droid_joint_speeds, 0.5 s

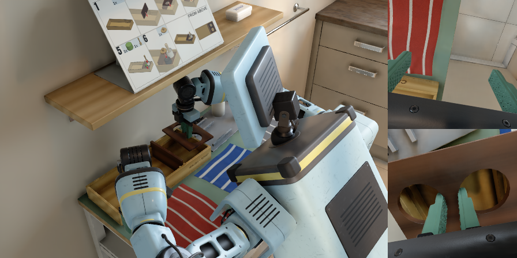R joints 133 8 -80 70 92 -102 -22, 589 -17 98, 0 0 -100, -99 10 0, 17. L joints 60 116 3 126 126 -97 33, 328 407 194, 0 0 -100, 0 100 0, 110. Torso joints 244. Base. Camera -299 819 1052, 57 -56 -61, -72 -69 -4

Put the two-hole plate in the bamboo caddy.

[-0.06, -0.18, -0.02, -0.16, -0.07, 0.06, -0.18, 0.92, 0.00, 0.00, 0.00, 0.00, 0.00, 0.00, 0.00, 0.00, 0.000, 0.000, 0.000, 0.000]
